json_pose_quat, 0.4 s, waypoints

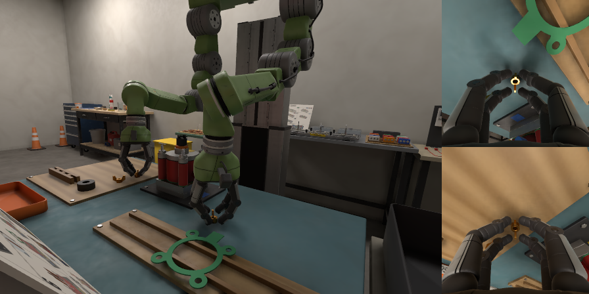R 448 -185 29, 10 10 -99, -70 71 0, 11, tips 19 -14 146, 18 14 147, -18 14 147, -18 -13 147. L 518 176 22, -10 -10 -99, 70 -72 0, 11, tips 19 13 146, 18 -14 147, -18 -14 146, -18 13 146. Base. Camera 889 427 263, -82 -53 -20, -55 84 3
{"right": {"position": [0.448, -0.185, 0.029], "rotation": [0.064, -0.380, 0.923, 0.027], "gripper": 0.011, "thumb": [0.019, -0.014, 0.146], "index": [0.018, 0.014, 0.147], "middle": [-0.018, 0.014, 0.147], "ring": [-0.018, -0.013, 0.147]}, "left": {"position": [0.518, 0.176, 0.022], "rotation": [0.026, 0.924, 0.375, -0.066], "gripper": 0.011, "thumb": [0.019, 0.013, 0.146], "index": [0.018, -0.014, 0.147], "middle": [-0.018, -0.014, 0.146], "ring": [-0.018, 0.013, 0.146]}, "base": [0.000, 0.000, 0.000]}

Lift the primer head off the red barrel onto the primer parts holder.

{"right": {"position": [0.446, -0.186, 0.041], "gripper": 0.019, "thumb": [0.019, -0.019, 0.146], "index": [0.018, 0.019, 0.147], "middle": [-0.018, 0.019, 0.147], "ring": [-0.018, -0.019, 0.147]}, "left": {"position": [0.519, 0.177, 0.033], "gripper": 0.019, "thumb": [0.019, 0.020, 0.146], "index": [0.018, -0.019, 0.147], "middle": [-0.018, -0.019, 0.146], "ring": [-0.018, 0.020, 0.146]}}
